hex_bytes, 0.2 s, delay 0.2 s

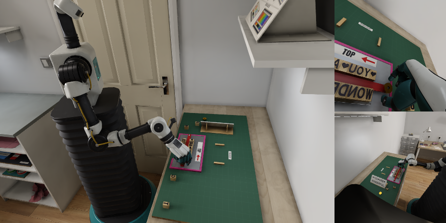R 12 744 733, 1 100 0, 86 -1 -51, 23, tips 15 20 124, 15 73 125, 7 43 73, -10 39 63, -21 39 59. Base. Camera 789, -4 52 85, 100 9 0

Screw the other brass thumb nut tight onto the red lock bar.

8C58436EC8018067ABC4E800800800800800800800800800800800800800800800800800800
